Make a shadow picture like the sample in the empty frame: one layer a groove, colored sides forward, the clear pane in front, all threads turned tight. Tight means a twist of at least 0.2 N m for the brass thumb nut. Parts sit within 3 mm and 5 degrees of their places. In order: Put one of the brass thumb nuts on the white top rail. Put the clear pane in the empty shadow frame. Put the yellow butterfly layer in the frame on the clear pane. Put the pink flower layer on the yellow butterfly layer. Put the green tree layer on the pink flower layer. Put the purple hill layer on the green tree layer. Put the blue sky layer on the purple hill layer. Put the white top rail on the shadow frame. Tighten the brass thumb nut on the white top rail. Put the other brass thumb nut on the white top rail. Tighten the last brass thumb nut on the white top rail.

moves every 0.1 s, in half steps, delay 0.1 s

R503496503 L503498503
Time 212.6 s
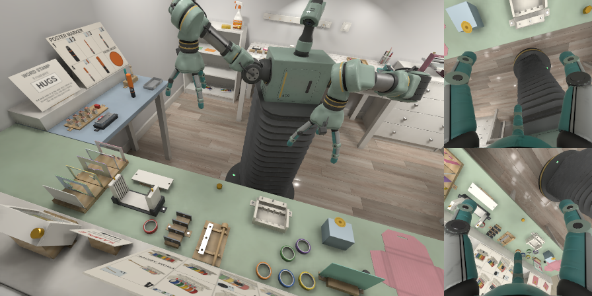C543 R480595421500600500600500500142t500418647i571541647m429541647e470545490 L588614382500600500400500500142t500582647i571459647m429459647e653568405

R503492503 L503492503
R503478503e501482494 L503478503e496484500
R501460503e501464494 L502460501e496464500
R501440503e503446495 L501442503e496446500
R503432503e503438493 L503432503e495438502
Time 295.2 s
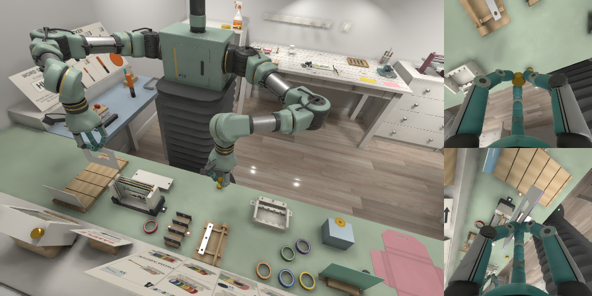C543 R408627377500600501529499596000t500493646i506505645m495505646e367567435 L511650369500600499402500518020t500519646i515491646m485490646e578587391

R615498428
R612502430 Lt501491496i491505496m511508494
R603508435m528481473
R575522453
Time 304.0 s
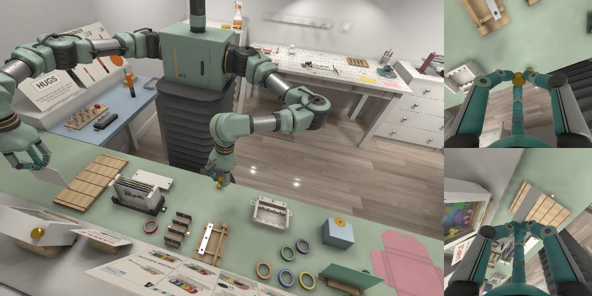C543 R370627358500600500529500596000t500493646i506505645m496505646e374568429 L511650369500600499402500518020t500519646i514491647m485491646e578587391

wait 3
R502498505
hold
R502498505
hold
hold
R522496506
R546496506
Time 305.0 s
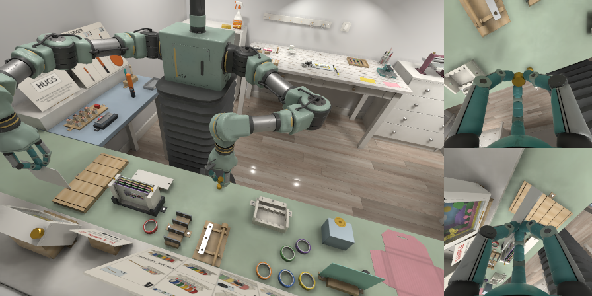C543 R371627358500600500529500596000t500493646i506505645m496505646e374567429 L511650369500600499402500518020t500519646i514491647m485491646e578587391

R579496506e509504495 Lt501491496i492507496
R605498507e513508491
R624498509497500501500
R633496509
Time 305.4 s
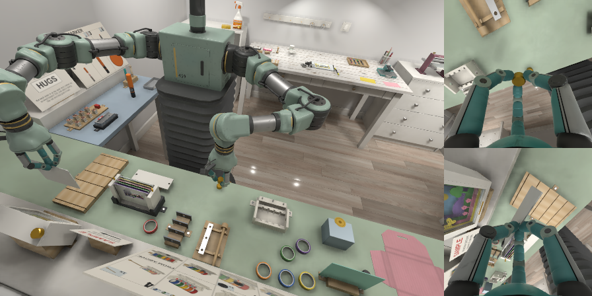C543 R383627358500600500529500596000t500493646i506505645m496505646e374568429 L511650369500600499402500518020t500519646i515492647m485491645e578587391

R637496508
R640496507498502499500
R640498507
R638498507
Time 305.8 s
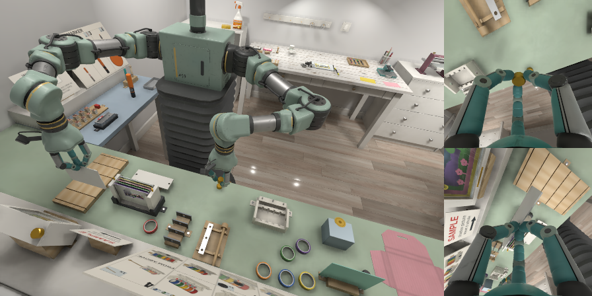C543 R405627359499600499529501596000t500493646i506505645m496505646e380567425 L511650369500600499402500518020t500519646i515492647m485491645e578587391

R634502507
R623508506
R591522507
R557534506
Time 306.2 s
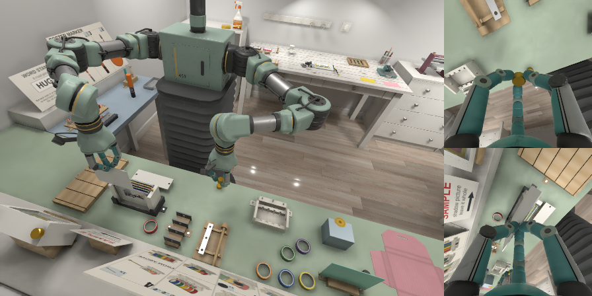C543 R426628360499600499530501596000t500493646i506505645m496505646e389568420 L511650369500600499402500518020t500519646i515492647m485491645e578587391

R524538505
R507534503498500499500
R500532504
R498536504
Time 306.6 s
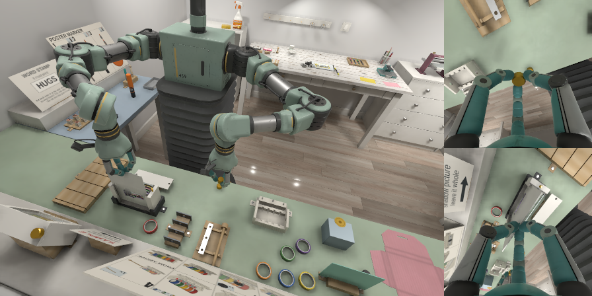C543 R431634360500600499530501596000t500493646i506505645m496505646e390572419 L511650369500600500402500518020t500519646i515492647m485491645e578587391

R500548504
R500562504 Lt501490496i491505496m509508495
R500570504
R498572504
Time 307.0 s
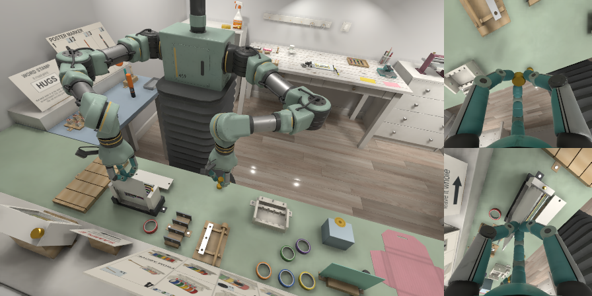C543 R431642360500600498530502596000t500493646i506505645m496505646e390578418 L511650369500600499402500518020t500519646i515492647m485491645e578587391

R498564504
R498554504
R498536504
R498522504
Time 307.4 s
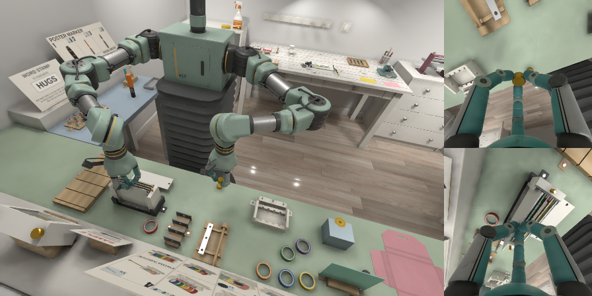C543 R431653360500600498530502596000t500493646i506505645m496505646e390584418 L511650369500600500402500518020t500519646i514492647m485491645e578587391

Rt500524484
hold
hold
hold
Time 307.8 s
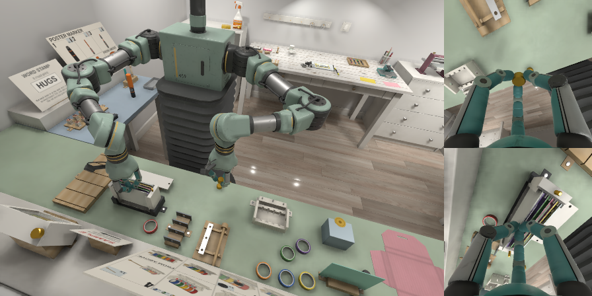C543 R431655360500600498530502596000t500493646i506505645m496505646e391585418 L511650369500600499402500518020t500519646i514492647m485491645e578587391

hold
hold
R497498503
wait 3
Rt500518489i479487484m521486482
R498496504t500507497i492495496m508495495
Rt500499500i501500500m499500500
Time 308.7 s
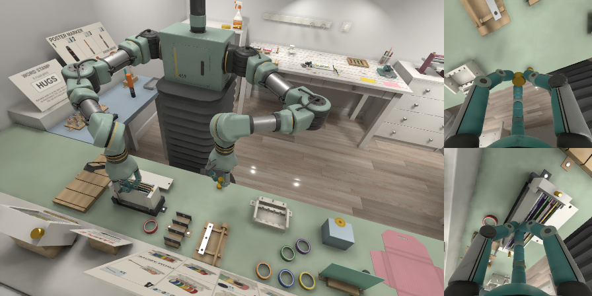C543 R431655360500600498530502596000t500493646i506505645m496505646e390585418 L511650369500600499402500518020t500519646i514492647m485491645e578587391

Rt500498500i502501500m498501500
Rt500497499i503501499m498501499
Rt500497499i503502499m497502499
Rt500487500i511506501m488506500 Lt501490495i492506495m509506495
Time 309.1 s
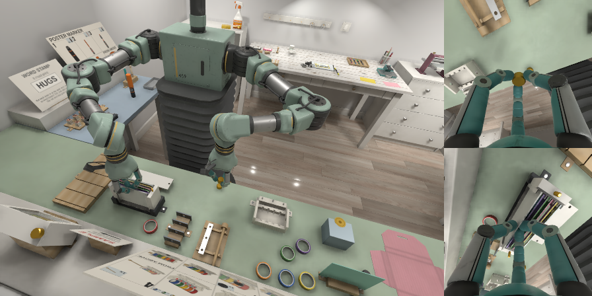C543 R431655360500600498530502596005t500489646i509507644m493507645e390585418 L511650369500600499402500518020t500519646i514492647m485491645e578587391

Rt500479500i519510502m480510501
Rt500476500i525513502m475512501
Rt500473500i527514501m474513501
Rt500473500i531517499m469516499
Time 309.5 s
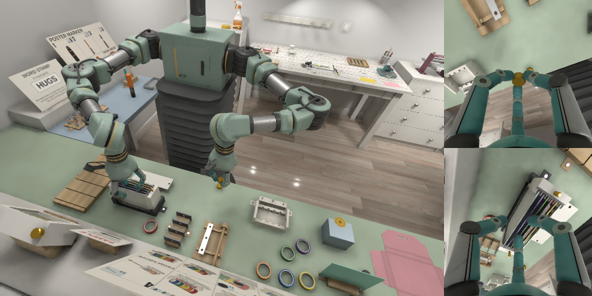C543 R431655360500600498530502596056t500463646i531518647m470518646e390585418 L511650369500600499402500518020t500519646i514492646m485490646e578587391

Rt500476500i533519497m468517497
Ri529518496m471516496
Ri509506499m491505499
Ri495497501m503499501
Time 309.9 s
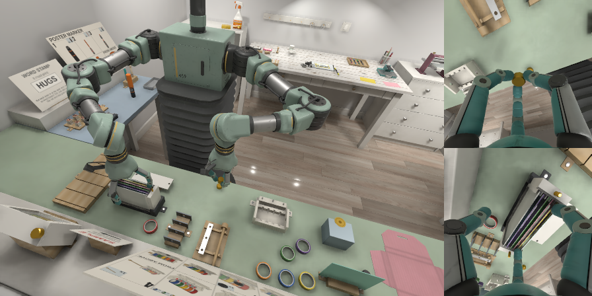C543 R431655360500600498530502596120t500440646i564537644m439535644e390585418 L511650369500600500402500518020t500519646i514492646m485490646e578587391

Ri490494502m508496502
R498494504i492495502m506497502
R500476504
R501458512
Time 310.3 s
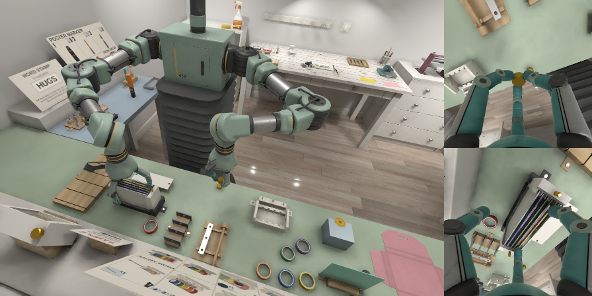C543 R431654360500600498530502596107t500439646i554531646m446531646e390585418 L511650369500600499402500518020t500519646i514492646m485490646e578587391

R511450543
R521456578
R532470612
R535484629503498499500e453504525
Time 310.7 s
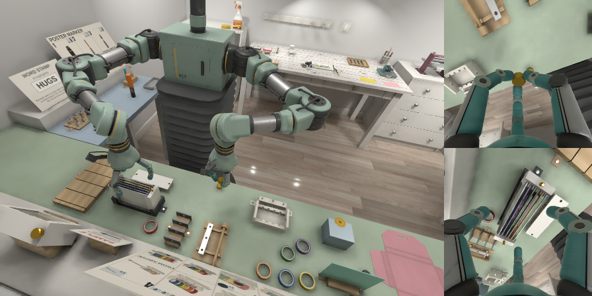C543 R434648369499600498530502596106t500439646i553530647m447531647e385580421 L511650369500600500402500518020t500519646i514492646m485490646e578587391

R538498637
R537512634504498500500
R530548606
R519584573
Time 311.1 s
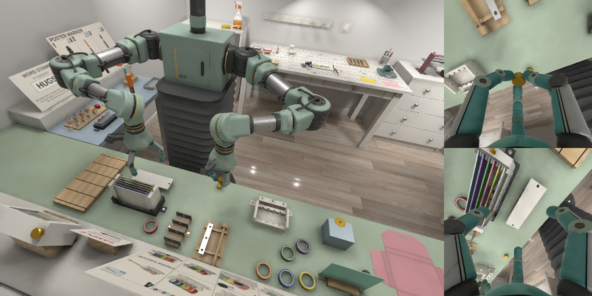C543 R440649389499600499529501596106t500439646i553530647m447531647e379583424 L511650369500600499402500518020t500519646i514492646m485490646e578587391

R510612540 Lt501491496m510508495
R504620520
R500600509
R497576505
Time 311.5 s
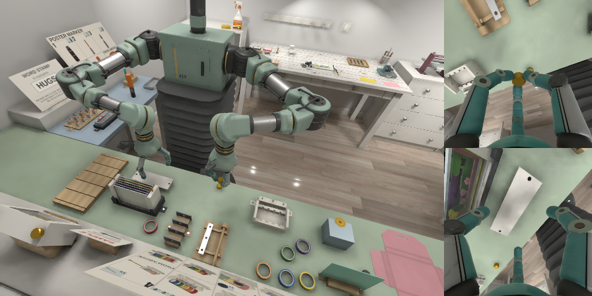C543 R441668394499600500529500596106t500439646i553530647m447531647e379596425 L511650369500600500402500518020t500519646i514492646m485490646e578587391

R498544504
R498524504
hold
hold
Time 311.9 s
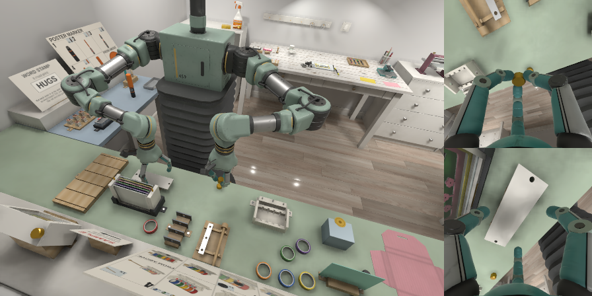C543 R441674394499600500529500596106t500439646i553530647m447531647e380600426 L511650369500600499402500518020t500519646i514492646m485490646e578587391

hold
hold
R501512503t500503500i496498500m504497500
R501524503
R501534503i496498500
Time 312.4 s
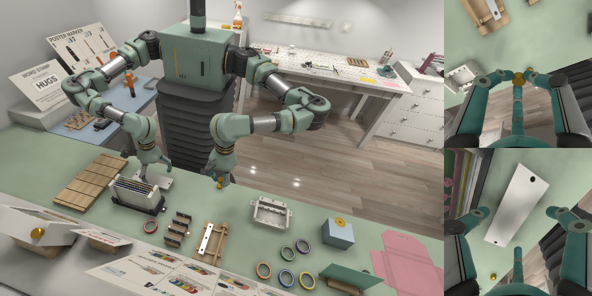C543 R441675394500600500529500596101t500441646i550529647m449529647e380601426 L511650369500600499402500518020t500519646i514492646m485490646e578587391

R502532501t500502500i496498500m504498500
R499524502t500502500i496498500m504498500
R499512502t500503500i496498500m504498500
Rt500503500i496498500m504498500
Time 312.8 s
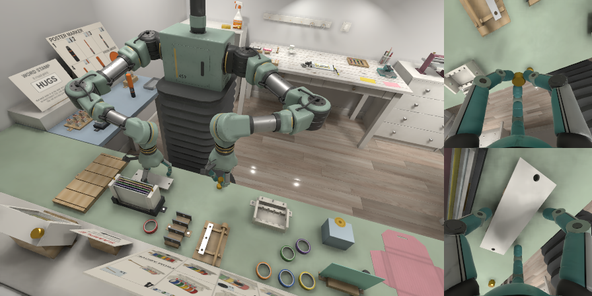C543 R441680394500600500528500596093t500444646i546527647m453527647e381604426 L511650369500600500402500518020t500519646i514492646m485490646e578587391

Rt500504500i496497500m504498500
Ri496497500m504498500
Rt500504500i496497500m504498500
Rt500505500i496498500m504498500
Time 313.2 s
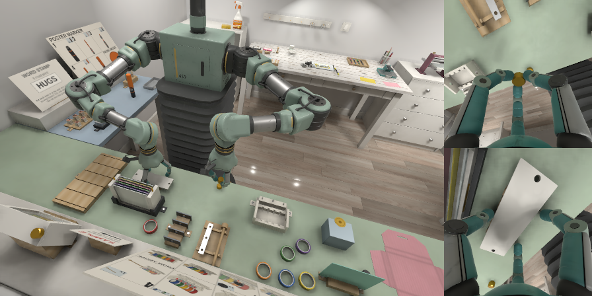C543 R441680394499600500529500596084t500448646i542524647m458525647e381604426 L511650369500600499402500518020t500519646i514492646m485490646e578587391

Rt500505500i496498500m504497500
Rt500505500i496498500m504497500
Rt500505500i496498500m504497500
Rt500500501i496497500m504498500
Rt500499500i500499500m504498500
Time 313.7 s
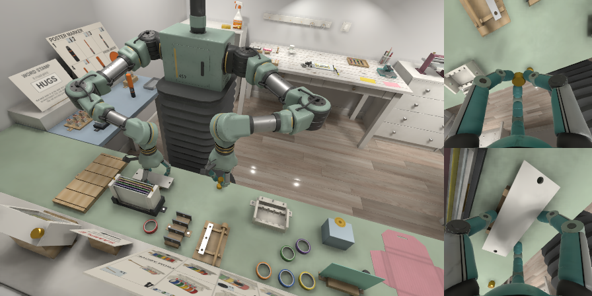C543 R441680394499600500529500596074t500452647i537522647m463522647e381604426 L511650369500600499402500518020t500519646i514492646m485490646e578587391

Ri501500500m504497500
Rm504497500
Rm504497500
Rt500501500i498499500m501499500
Rt500508499i490495498m507495498
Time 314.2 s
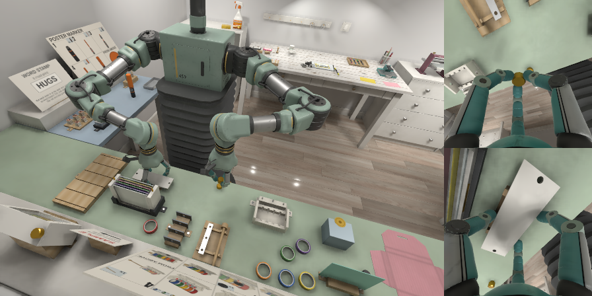C543 R441680394499600500529500596072t500450647i538522647m466520647e381604426 L511650369500600499402500518020t500519646i514492646m485490646e578587391

Rt500515498i483490495m514491495
Rt500518497i481488494m519488493
Rt500518497i487489496m515488495
Rt500522496i492488497m510487496
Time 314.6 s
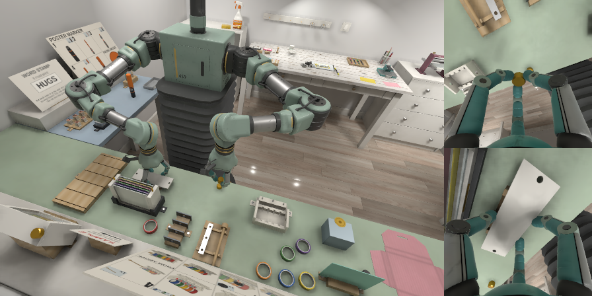C543 R441680394499600500529500596055t500452646i523519644m479518644e381604426 L511650369500600499402500518020t500519646i514492646m485490646e578587391

Rt500520497i497488499m503487498
Ri492490496m508489496
hold
R499488502
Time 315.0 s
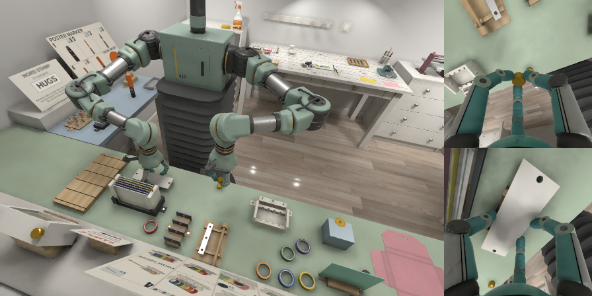C543 R441680394499600500529500596051t500452647i520518643m481518643e381604426 L511650369500600499402500518020t500519646i514492646m485490646e578587391

R499468502
R499440502i497490498m504488497
R499410502
R499388502
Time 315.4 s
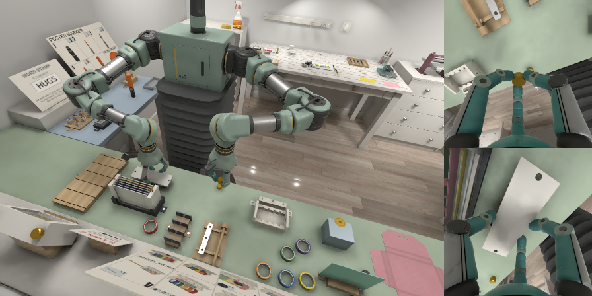C543 R441673394499600500529500596050t500452647i519518643m482519643e380599426 L511650369500600500402500518020t500519646i514492646m485490646e578587391

R499372502
R495372491t500520496i498489498m504486497
R489380471
R479406440 Lt501491496i491505496m510509494
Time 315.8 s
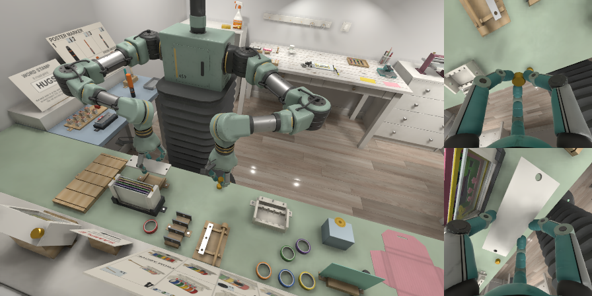C543 R441653392499600500529501596051t500452647i519518643m482519644e379586424 L511650369500600499402500518020t500519646i514492646m485490646e578587391

R471440410
R464472393i498489498m503485496
R462492388
R468508403
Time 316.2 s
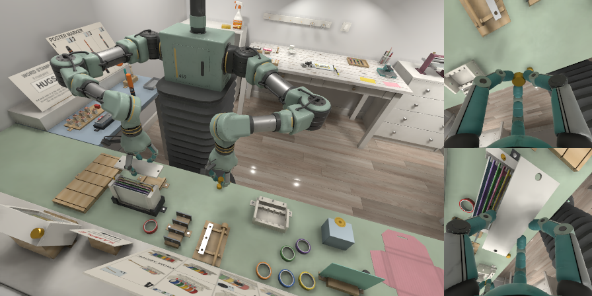C543 R436646376500600500529500596050t500452647i519517643m482518644e383580422 L511650369500600499402500518020t500519646i514491646m484491646e578587391

R477522434
R487526465
Ri499489498m502485496
R496506498498500499500
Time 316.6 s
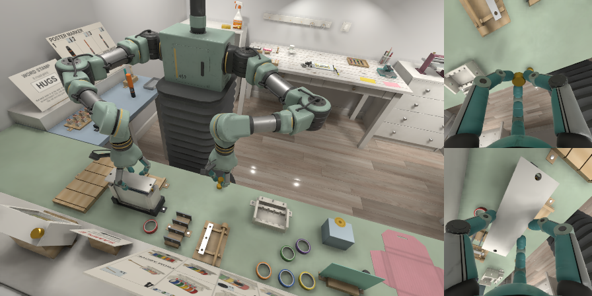C543 R433650368500600500529500596050t500451647i519517643m482518644e387582420 L511650369500600500402500518020t500519646i514491646m484491646e578587391

hold
Lt501491496i492506496m511507494
hold
R498498504i500489498m501484497
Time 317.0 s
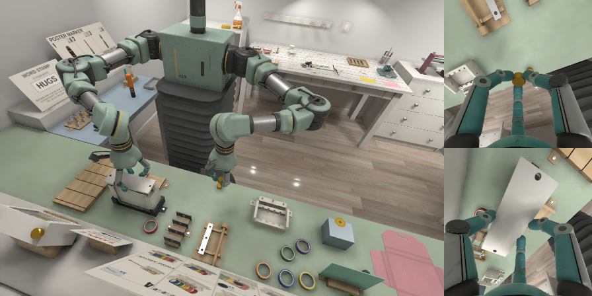C543 R433650367500600500528500596051t500451647i519517643m482518643e386582420 L511650369500600499402500518020t500519646i514491647m485491646e578587391

R499500506497502501500
R499502511496504500500
R500504509496504500500
R498506508
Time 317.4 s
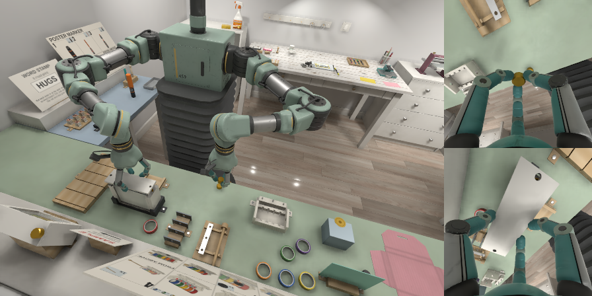C543 R433651368500600498530502595051t500451647i519517643m481517644e385583420 L511650369500600499402500518020t500519646i514491647m485490646e578587391

R498508504
R498510504i501489499
R498512504
R498512504
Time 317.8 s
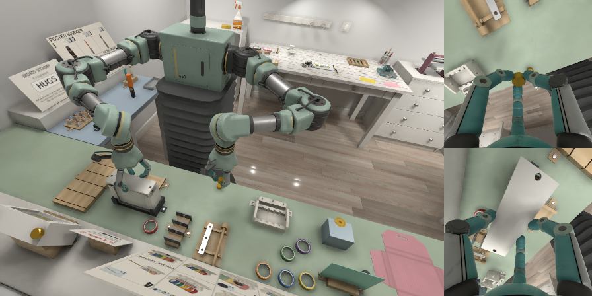C543 R433653368500600498530502595051t500451647i519517643m481517644e385584421 L511650369500600499402500518020t500519646i514491647m485490646e578587391

R498514504
R498496504
Ri502489499m501484497
hold
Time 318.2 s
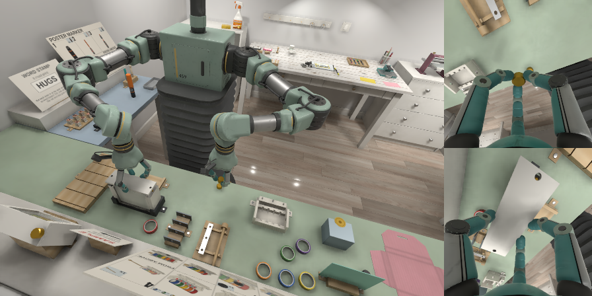C543 R433653368500600498530502595051t500450647i519516643m481517643e385584421 L511650369500600499402500518020t500519646i514491647m485490646e578587391

hold
hold
hold
hold
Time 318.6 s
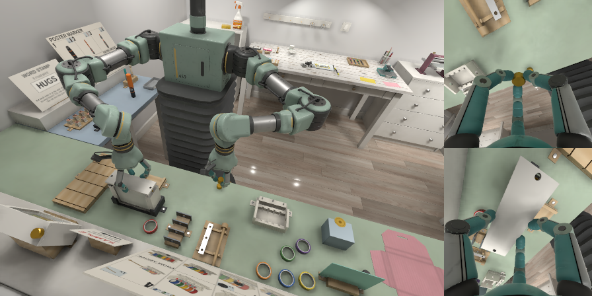C543 R433653368500600498530502595051t500450647i519516643m481517644e385584421 L511650369500600499402500518020t500519646i514491647m485490646e578587391

R499500502i503489499m500484496
R499502502
hold
R498502504
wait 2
R499498502
R498498504
Ri504489499m500485497
R500496504
R501496503
hold
R498494499
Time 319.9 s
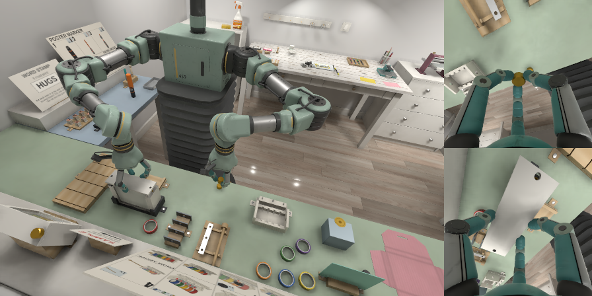C543 R433653368500600498530502595051t500450647i520516643m481516643e385584421 L511650369500600500402500518020t500519646i514491647m485490646e578587391

hold
R497498501
R499500502
R499504502
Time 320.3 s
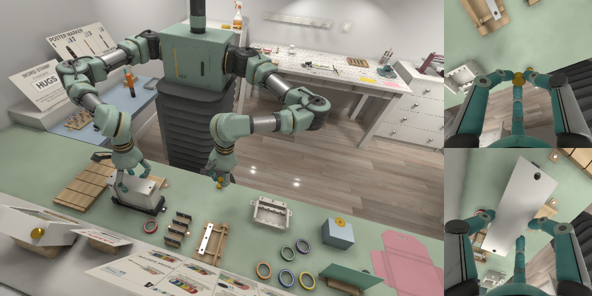C543 R433652368500600498530502595051t500450647i520516643m481516643e386584420 L511650369500600499402500518020t500519646i514491647m485490646e578587391

R499504502
R498504504
R498504504
hold
R496500505
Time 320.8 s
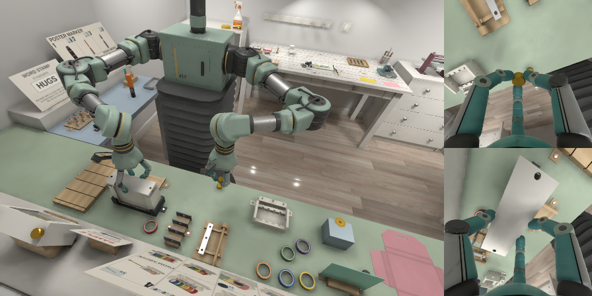C543 R433653368500600498530502595051t500450646i520516643m481516643e386584420 L511650369500600499402500518020t500519646i514491647m485490646e578587391

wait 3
R498502504
R498504504
R496502505
R494500508
R497500505
hold
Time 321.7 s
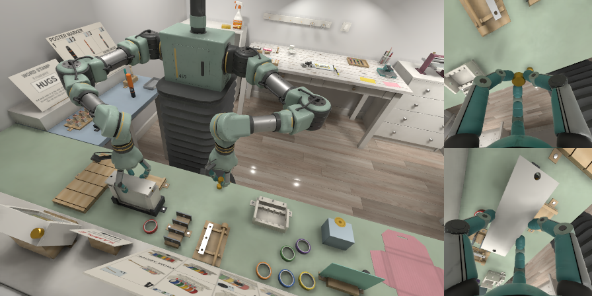C543 R433653368500600498530502595051t500450646i520516643m481516643e385584421 L511650369500600499402500518020t500519646i514491647m485490646e578587391

R501502503
hold
R500504504
hold
R499502506
R500500509
R500498509
R503496508
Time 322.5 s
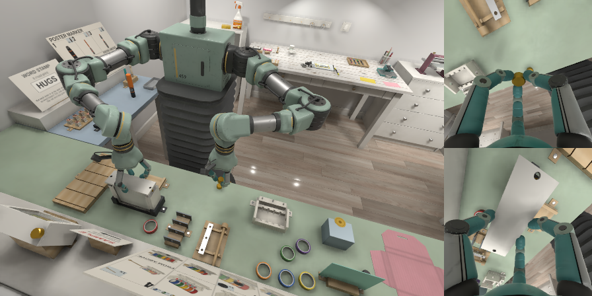C543 R433653368500600498530502595051t500450646i520515643m481516643e385584421 L511650369500600499402500518020t500519646i514491647m485490646e578587391

R502498505
R502496505
R504496502
R502496501
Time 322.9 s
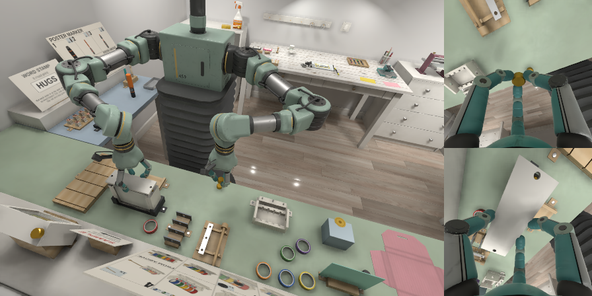C543 R434653369500600498530502595051t500450646i520515643m481516643e385584421 L511650369500600500402500518020t500519646i514491647m485490646e578587391

R500500500
R497502501
hold
R497504503
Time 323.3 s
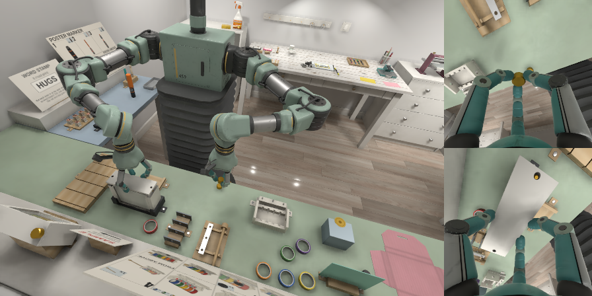C543 R434653368500600498530502595051t500450646i520515643m481516643e386584420 L511650369500600499402500518020t500519646i514491647m485490646e578587391

R498504504i504489500m499486498
R498504504
R498504504
R498504504
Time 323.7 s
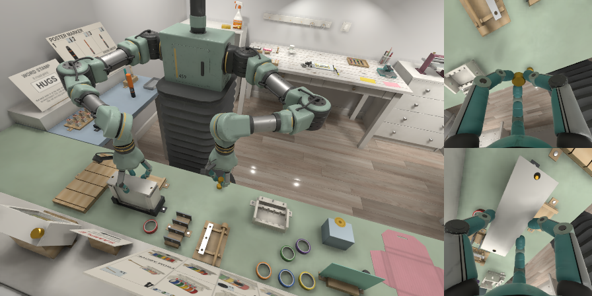C543 R434654368500600498530502595051t500450646i520515644m481516643e386585420 L511650369500600499402500518020t500519646i514491647m485490646e578587391

R499504502
R499504502
hold
R498502504
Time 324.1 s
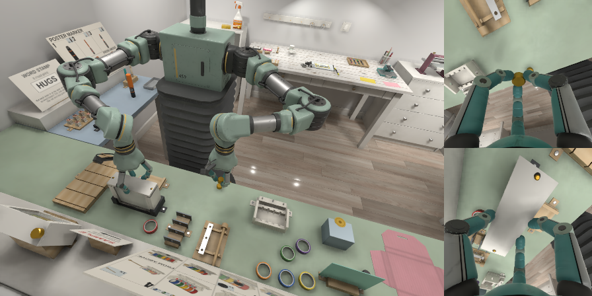C543 R434655368500600498530502595051t500450646i521516644m481516643e386586420 L511650369500600499402500518020t500519646i514491647m485490646e578587391

R498502504500502500500
R498504504
R498504504503502499500
R498504504
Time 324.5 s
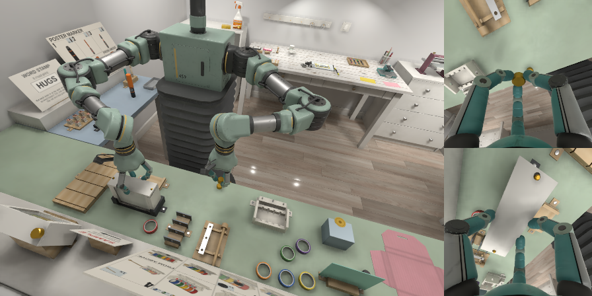C543 R434656368500600498531502595051t500450646i521515644m481516643e386586420 L511650369500600499402500518020t500519646i514491647m485490646e578587391

R498504504
R498504504
R498506504500498500500
R498506504499498502500
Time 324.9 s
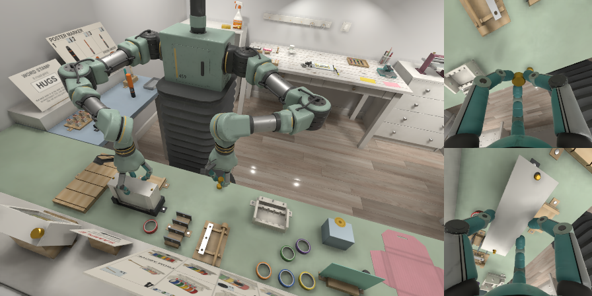C543 R434656368500600499531501595051t500450646i521515644m481516643e386586420 L511650369500600499402500518020t500519646i514491647m485490646e578587391

R498504504497498503500
R498502504495498502500
R498502504495500502500
R498502504495500502500
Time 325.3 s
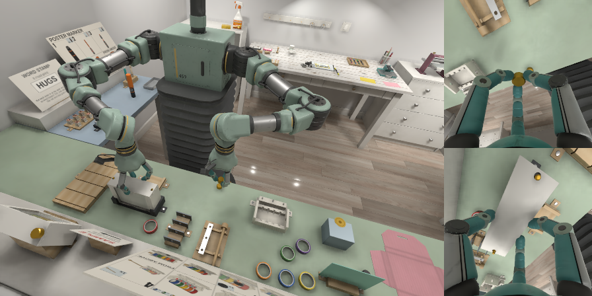C543 R434656368498600496530504595051t500450646i520515644m481516643e386586420 L511650369500600499402500518020t500519646i514491647m485490646e578587391

R499498502500500500500
hold
hold
hold
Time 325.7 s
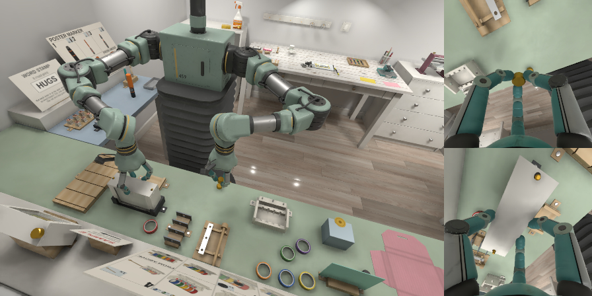C543 R434656368498600496530504595051t500450646i521515644m481516643e386586420 L511650369500600500402500518020t500519646i514491647m485490646e578587391

hold
Rt500514498i501493499m502495499 L479490503500476500500
R498494504t500502500i500499500m500499500 L454480503501450498500
R498476504t500499500i501501500m499500500 L420470502501412498500
